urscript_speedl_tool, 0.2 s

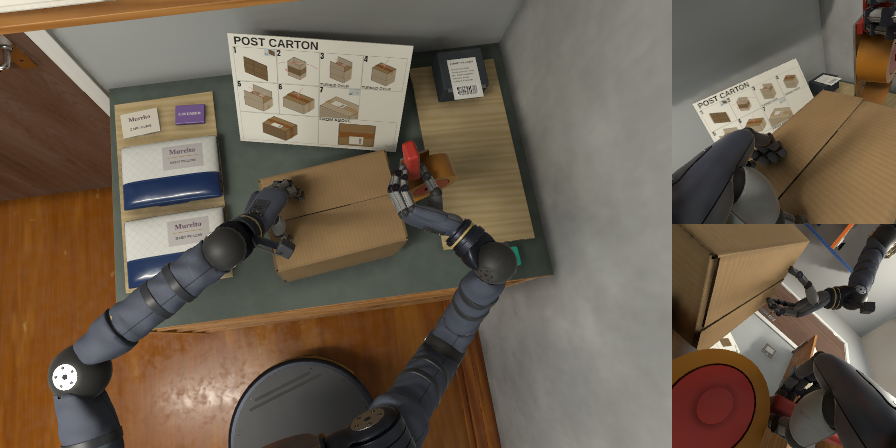R 143 855 298, -18 -1 98, -98 7 -18, 17, tips 15 28 125, 20 58 124, 4 61 125, -13 62 122, -28 62 109. L -83 978 245, 34 94 0, -19 7 -98, 75, tips 15 -1 124, 21 -91 126, 4 -91 125, -12 -94 121, -27 -93 108. Base. Camera 2034, 0 97 23, 100 0 0

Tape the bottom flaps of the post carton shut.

speedl(in_tool([-0.079, 0.054, -0.005, -0.04, -0.03, -0.31]), a=5) # right
rq_move(249) # right
set_thumb([0.000, 0.000, 0.000]) # right
set_index([0.000, 0.000, 0.000]) # right
set_middle([0.000, 0.000, 0.000]) # right
set_ring([0.000, 0.000, 0.000]) # right
set_little([0.000, 0.000, 0.000]) # right
speedl(in_tool([0.000, 0.000, 0.000, 0.00, 0.00, 0.00]), a=5) # left
rq_move(59) # left
set_thumb([0.000, 0.000, 0.000]) # left
set_index([0.000, 0.000, 0.000]) # left
set_middle([0.000, 0.000, 0.000]) # left
set_ring([0.000, 0.000, 0.000]) # left
set_little([0.000, 0.000, 0.000]) # left
set_base([0.000, 0.000, 0.00])
